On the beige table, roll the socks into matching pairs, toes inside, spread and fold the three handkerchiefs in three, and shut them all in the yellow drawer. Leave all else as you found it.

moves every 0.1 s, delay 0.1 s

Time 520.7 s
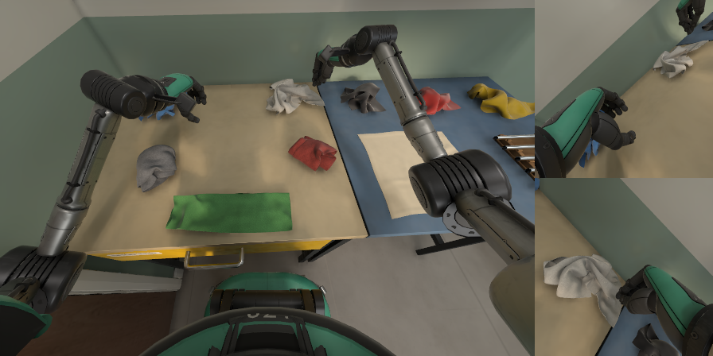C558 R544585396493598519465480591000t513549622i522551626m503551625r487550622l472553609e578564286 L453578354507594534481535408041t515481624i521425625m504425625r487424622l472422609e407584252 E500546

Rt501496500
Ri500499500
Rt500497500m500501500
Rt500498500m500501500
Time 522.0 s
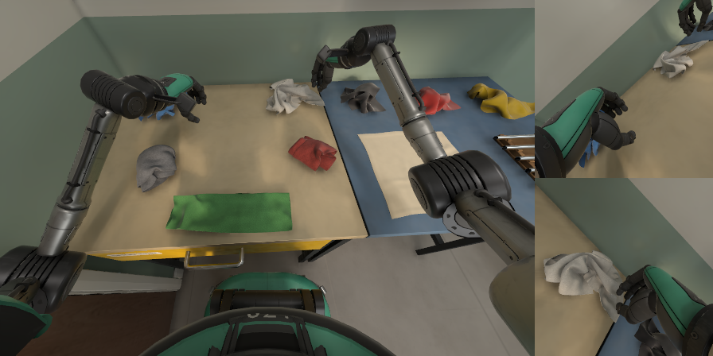C558 R545586394495599515469484594015t513531623i523561626m503562626r487561621l472562609e578564286 L453578354507594534481535408041t515481624i521425625m504425625r487424622l472422609e407584252 E500546

R500506498498502499500i499504500
R500506498498503499500t501495501i499505499m501506500r500506500l500506500
R501507498498503500500i499503499m500503499
R501507498498502499500t500495500i499505499m500504499r500505500l500505500
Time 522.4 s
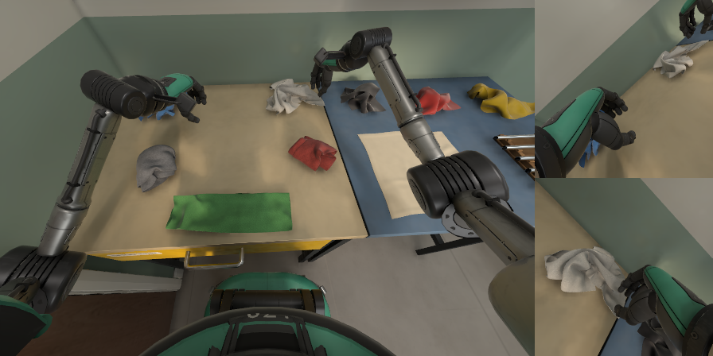C558 R545589393496599512472488595026t514526624i522567626m504567626r487567621l472569609e577564286 L453578354507594534481535408041t515481624i521425625m504425625r487424622l472422609e407584252 E500546

R501507499497502499500t500498500i499502499r500503500l500503500
R500507499497502499500t501495500i499504500m501505500r500505500l500505500
R500508499498503499500t501496500i500504500l500504500
R500509499498503499500t500494500i500506500m500505500r500505500l500505500
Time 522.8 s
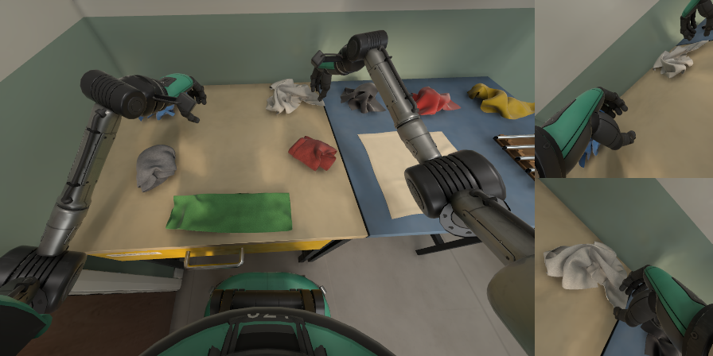C558 R545592392498600508474492596035t515522624i521571625m504572625r487573622l472574609e577564287 L453578354507594534481535408041t515481624i521425625m504425625r487424622l472422609e407584252 E500546

R500508500498502500500t500496500i500504500
R500509500
R500511500499500500500m500501500l500501500
R500513500
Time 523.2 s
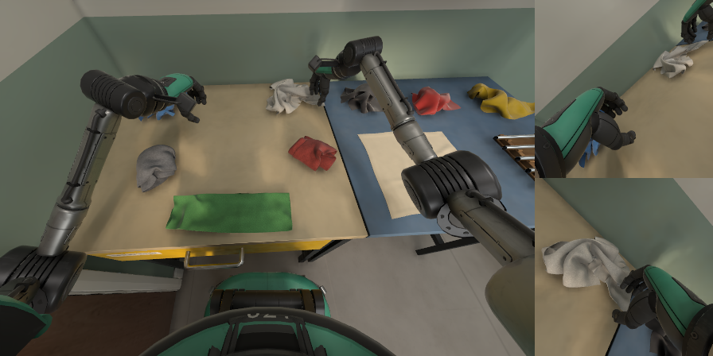C558 R545596392498600506477494597043t515518624i521576625m504576625r487576622l472578609e576565287 L453578354507594534481535408041t515481624i521425625m504425625r487424622l472422609e407584252 E500546

R500513500
R500514500499500499500
R500512500
hold
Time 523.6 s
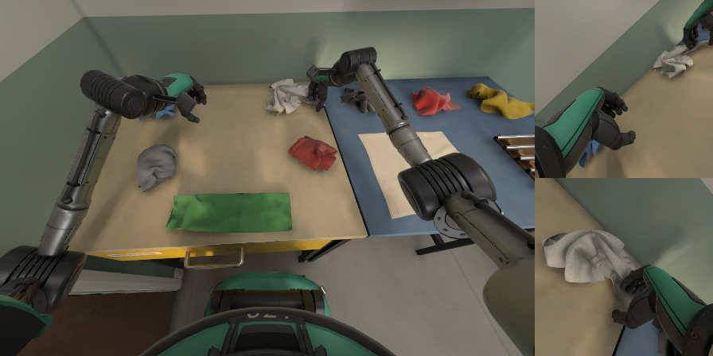C558 R545601392499600505477495597044t515517624i521576625m504576625r487576622l472579609e575566286 L453578354507594534481535408041t515481624i521425625m504425625r487424622l472422609e407584253 E500546

hold
hold
hold
R500505501t501502500i500499500r500496500l500496500
R500505502501500501500t501508500i500496500m500498500r500494500l500494500
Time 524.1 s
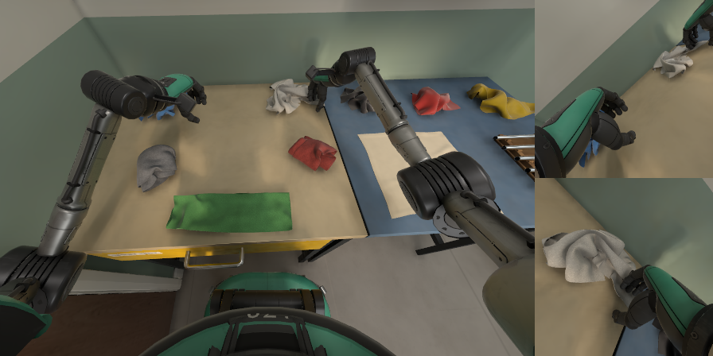C558 R545601393499600504477496597044t514517624i521576625m504576625r487576622l472578609e574566287 L453578354507594534481535408041t515481624i521425625m504425625r487424622l472422609e407584253 E500546

R500505502t502517498i500491499m500495499r500495500
R500506502t502521496i500491498
R500506503502501500500t502527493i500488497m500492498r500497500l500497500
R500504503t501517495m500493499r500496500l500496500
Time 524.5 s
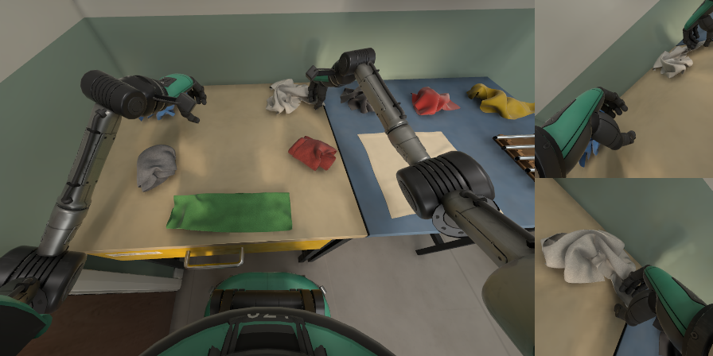C558 R545602393498600505477495597022t516532622i521567624m504572624r487571622l472573609e574566287 L453578354507594534481535408041t515481624i521425625m504425625r487424622l472422609e407584253 E500546

R500502502502500500500t500505500i500496500m500495500r500495500l500495500
R500501501t499494503i500501501r500495500l500495500
R500501501m500499501r500495500l500495500
R500501501501500501500t500495502i500501501m500499501r500496500l500496500
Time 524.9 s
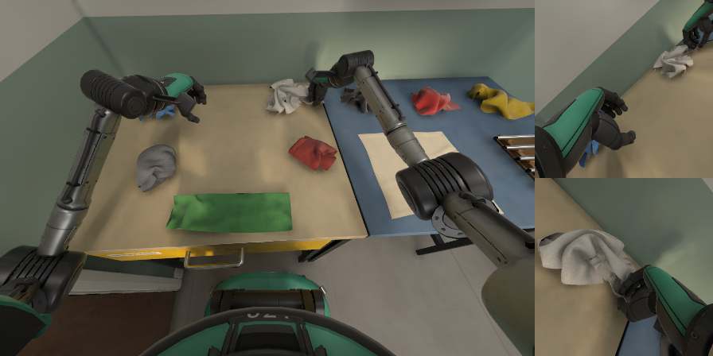C558 R545602394499600507477493597008t516541620i521562623m504565624r487565622l472567609e574566287 L453578354507594534481535408041t515481624i521425625m504425625r487424622l472422609e407584253 E500546

R500501501t500495502m500499501r500497500
R500502501t500498501i500498500m500499500l500498500
R500502501501500500500t500503500i500496500m500497500r500498500
R500502501t500505499i500495499m500497499l500498500
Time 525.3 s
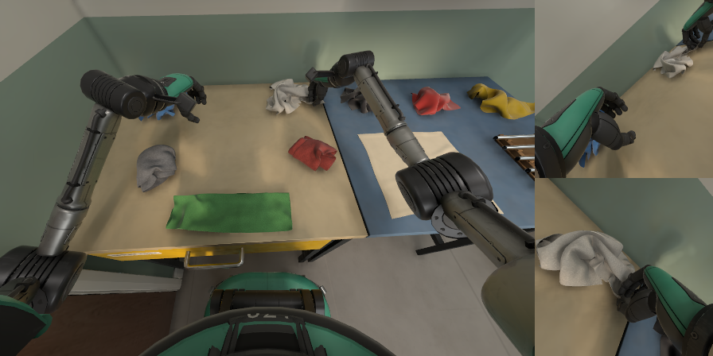C558 R545602395498600508477491597009t516539621i521561624m504564624r487561622l472563609e574566287 L453578354507594534481535408041t515481624i521425625m504425625r487424622l472422609e407584253 E500546

R500502501t501510497i500494498m500496499r500498500
R499502501501500500500t500505499i500496499r500498500l500498500
R499501501t501508497i500495499m500496500r500498500l500498500
Rt501511495i499493498m500496499r500498500
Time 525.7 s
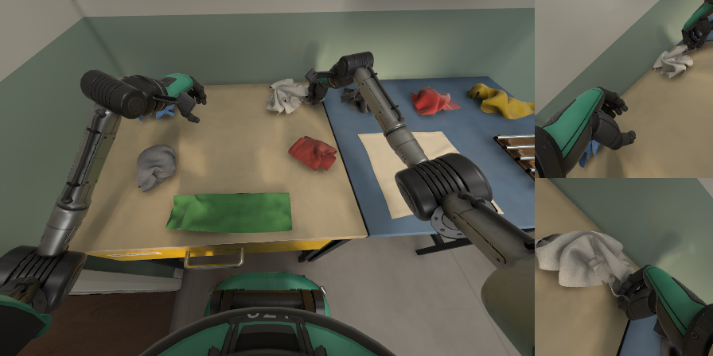C558 R544602395498599510477490597000t516544620i521557623m504560623r487559622l472561609e574566286 L453578354507594534481535408041t515481624i521425625m504425625r487424622l472422609e407584252 E500546

R500501501501500501500t501514494i499491497m500495499r500498500l500498500
Rt502515494i499490497m500495499r500498500l500498500
Rt502516493i500489496r500498500
R500501500501500500500t502517492i500487496m501495499r500498500l501498500
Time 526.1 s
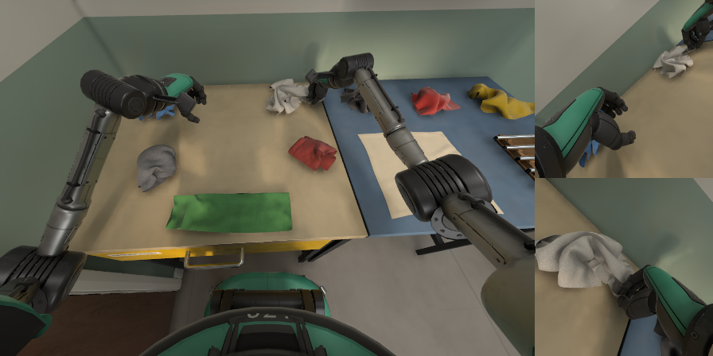C558 R544602396497599511477488597000t516546620i520557624m504556623r487556622l472559609e574567286 L453578354507594534481535408041t515481624i521425625m504425625r487424622l472422609e407584253 E500546

Ri499486495m501495498r500498500l501497500
Rt502517492m501495498r500498500
Rt502518491i499485494m500494497r500498500l500498500
R500502500501500500500t503518491m500494498
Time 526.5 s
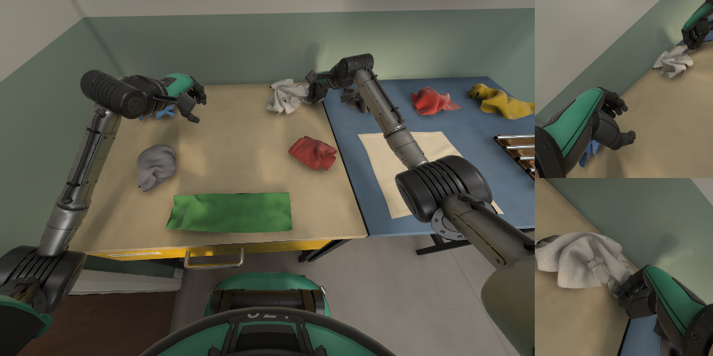C558 R544602396497599512477487596000t515547620i520557624m504556624r487554622l473556609e574567286 L453578354507594534481535408041t515481624i521425625m504425625r487424622l472422609e407584253 E500546

Rl500499500
Rt503518491i499485494r500499500
Rm501494497l500499500
Rr500499500
Rt503518491i499484494
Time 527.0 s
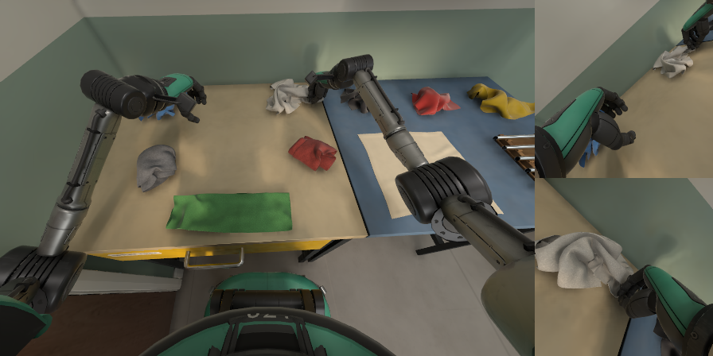C558 R544602396497599514477486596000t516547620i521557625m504555624r487553622l473554609e574568286 L453578354507594534481535408041t515481624i521425625m504425625r487424622l472422609e407584253 E500546

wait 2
Rm500493497r500499500l500499500
Rt503519490
R500501499
R500496499500500501500
R499489498502500501500
R499483498503499501500
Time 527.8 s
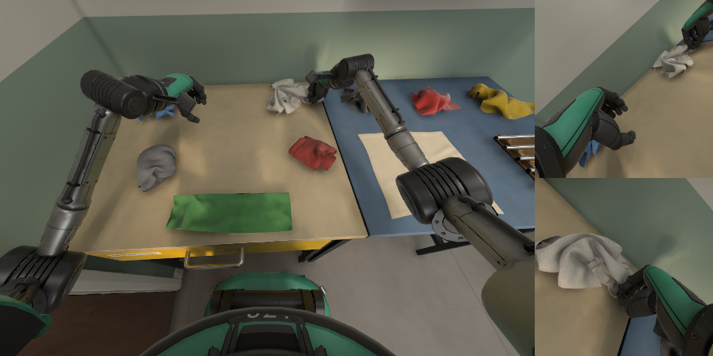C558 R544601395497599514477486596000t516547620i522556625m504555624r487551622l473553609e574568285 L453578354507594534481534408041t515481624i521425625m504425625r487424622l472422609e407584252 E500546

R499481498503499501500e508498499
R499482498503499501500
R498482498503499501500
R499482498502499501500
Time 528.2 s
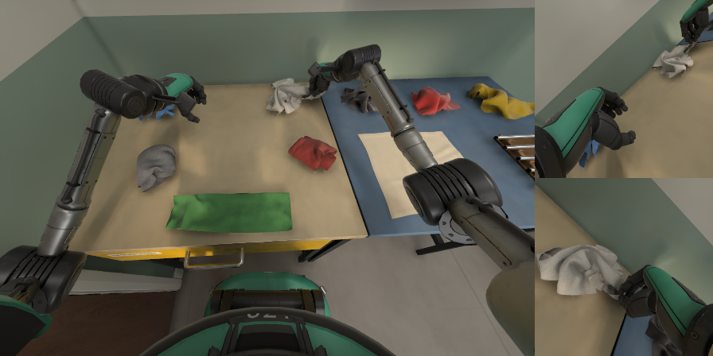C558 R544594395495598518476481595000t516547620i522556625m504554624r487551622l473553609e577567284 L453578354507594534481535408041t515481624i521425625m504425625r487424622l472422609e407584253 E500546

R498482498502499501500
R498482498503499501500
R498484498503499500500
R500489499502499500500
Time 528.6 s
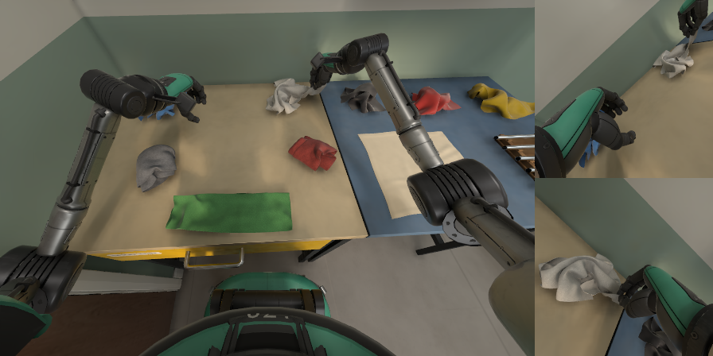C558 R543587394494597522475477594000t516547620i522556625m504554624r487551622l473553609e579567284 L453578354507594534481535408041t515481624i521425625m504425625r487424622l472422609e407584253 E500546

hold
hold
hold
hold
R497489498502500501500
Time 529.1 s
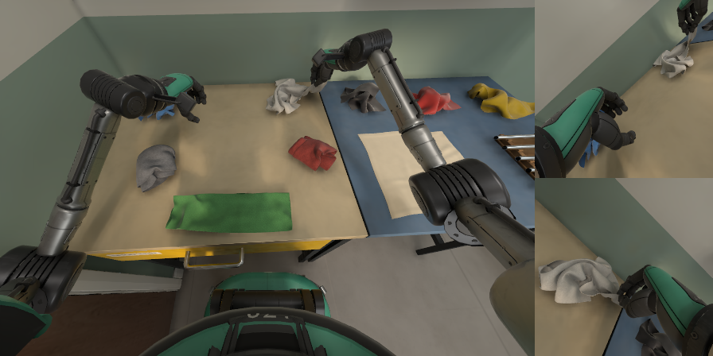C558 R543585394494597523474476594000t516547620i522556625m504554624r487551622l473553609e579567284 L453578354507594534481535408041t515481624i521425625m504425625r487424622l472422609e407584252 E500546

R494478496503500501500
R492472495504499501500
R492473495504499501500
R491473496504499501500
